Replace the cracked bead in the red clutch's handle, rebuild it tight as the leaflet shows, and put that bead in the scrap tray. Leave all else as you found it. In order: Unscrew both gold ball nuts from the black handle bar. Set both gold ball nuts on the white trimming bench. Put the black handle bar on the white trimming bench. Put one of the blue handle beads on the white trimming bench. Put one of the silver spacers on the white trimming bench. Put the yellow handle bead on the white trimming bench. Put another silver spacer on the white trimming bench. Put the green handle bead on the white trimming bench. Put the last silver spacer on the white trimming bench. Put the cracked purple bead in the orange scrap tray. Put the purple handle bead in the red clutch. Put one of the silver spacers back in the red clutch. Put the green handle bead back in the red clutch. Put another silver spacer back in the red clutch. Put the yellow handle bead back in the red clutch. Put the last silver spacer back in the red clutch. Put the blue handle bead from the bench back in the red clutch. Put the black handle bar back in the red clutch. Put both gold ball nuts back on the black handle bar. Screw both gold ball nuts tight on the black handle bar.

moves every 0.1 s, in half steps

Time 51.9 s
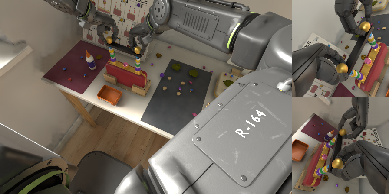C560 R498598359502600499418502557016t515527604i521557606m505554604r492534549l482534544e551536282 L470599371499600498427498431017t512476604i520446605m505447605r492467549l482467544e382527353

R501498497498364505500e453578560 L503496498503364498500t504486496l500499499e585500510
R498498497498390505500 L501498497503390498500t504485495m499506497r500499499
R497498495500434504500 L501498497503436501500
Rr499501499 L498498497501474502500t504484495i498510497r499499499l500499499
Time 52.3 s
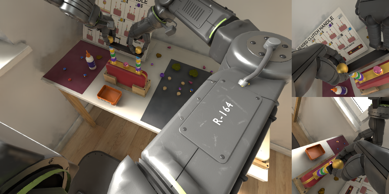C560 R498598359500600500400500503016t513526604i520557605m505554604r492534548l482535543e545546290 L471598371501600499476500403016t512476604i520447605m505447604r492465548l482466544e393526354

Lt504483495m500506498
L500498496t503487496i498508498m500504499r500499499
L501498497t502488497i499507498m500503499r500499499
Lm500503499
Rt500512496i499491498r500501500 Lt502489497i499506498
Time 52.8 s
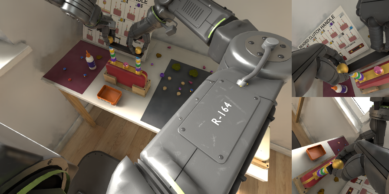C560 R498598358500600500400500501016t513526604i520557605m505554604r491535547l482535543e544546291 L471598371500600499478500403017t513477604i520447605m505447604r492464547l482465543e394527354

Rt500506498i499496499m500497499 Lt501495499i499503500m500501500
R501498497500504500500t500499500i500501500m500501500r500499500 L501498497500502500500t500499500i500499500m500499500
R501500497500538500500r500499500 L501500497500536500500t500501500i500499500m500499500
R501500497499584498500t500499500i500502500m500502500e542472456 L499500498500584500500t500501500i500498500m500498500e441504496
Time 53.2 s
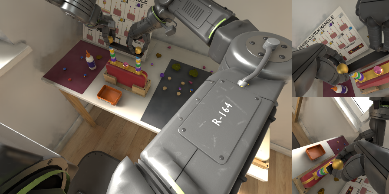C560 R498598359500600500400500507020t513525604i520558605m505556604r491535547l482535543e545546290 L471598371500600499473499404020t512478604i520445606m505446605r491464547l482465543e393527354

R500498496500618500500t500498500i500502500m500502500 L498500497500616500500t500502500i500498500m500498500
R497496495503628501500t500496500i500504500m500503500e534418449 L496498497500628500500t500504500i500496500m500496500
R497494495504622503500t500493500i500505500m500505500r500499503l500500502e502388471 L496496497501622497500t500505500i500494500m500494500r500500501l500500502
R495496496502610503500l500499503 L498496501500612496500t500503500r500502505l500501503
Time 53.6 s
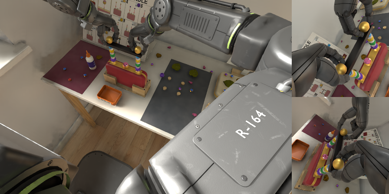C560 R499599358502600499428502570028t513521604i520562605m505560605r492534548l482535543e551533282 L470599370498600499417497444028t512482604i520441606m505441605r491464547l482465543e382527353

R497496495502602503500i499500500m500502501r500501504l500499505e466406505 L500494504500602496500r500501504l500502505e477542504
R497498495501600502500r500500505l500499504 L500496504500600496500r500502504l500501503
R496498497503610501500i500498500 L500498500499610498500r500501504
R497498499503624501500 L499498498499624498500r500500504l501500501
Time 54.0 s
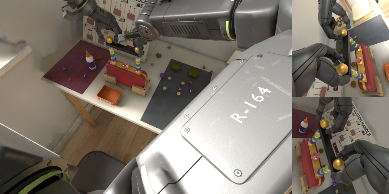C560 R498599358500600498482502598032t513517604i520563605m505562606r492534554l482533548e546521283 L470598371498600500400498502032t512483604i520438606m505438605r492467553l481467547e379535354

R498496501504636500500r500500502l500500501e446502555 L501498497498636497500l501500501e569570517
R498496501503634498500r500500501 L501498497498636497500l500500501
R497496499503598498500 L503498496498598497500l500500501
Rl501500501 L502498495499554498500l500500501
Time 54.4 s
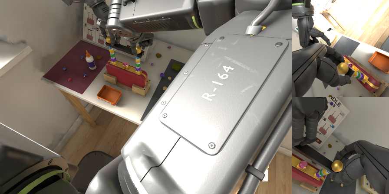C560 R498598359499600499548501588032t513517604i520562605m505562606r492534555l482533549e537521292 L471598372499600500424499565032t512483604i520438606m505438605r492466555l482467548e391545356

hold
R499498494499504498500 Ll500500501
hold
hold
